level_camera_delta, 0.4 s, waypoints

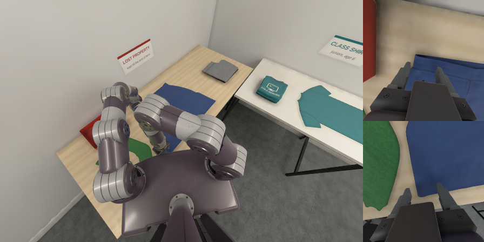R -118 795 207, 0 100 0, 65 0 76, 67. L -353 791 561, -19 97 17, 66 0 75, 66. Base. Camera 1600, 0 88 48, 100 0 0

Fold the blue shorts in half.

R505526502 L497530500500500500500 B500500500
